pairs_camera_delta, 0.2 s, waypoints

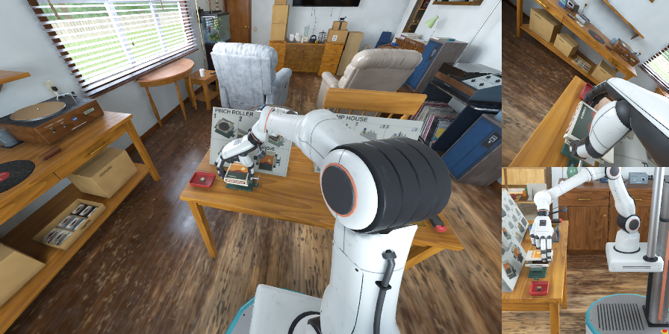R -62 35 761, 2 73 68, -98 -13 16, 94, tips 21 8 176, 34 124 178, 9 124 178, -14 60 79, -31 59 72. Camera 658, 0 -73 -69

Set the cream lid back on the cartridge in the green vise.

position x=+2 y=+13 z=+13 rotation rx=+1.3 ry=+0.4 rz=+0.3 grip=-15 thumb thumb_x=+1 thumb_y=+19 thumb_z=+0 index index_x=-1 index_y=-8 index_z=+0 middle middle_x=+0 middle_y=-9 middle_z=-1 ring ring_x=+0 ring_y=+0 ring_z=+0 little little_x=+1 little_y=+0 little_z=+0
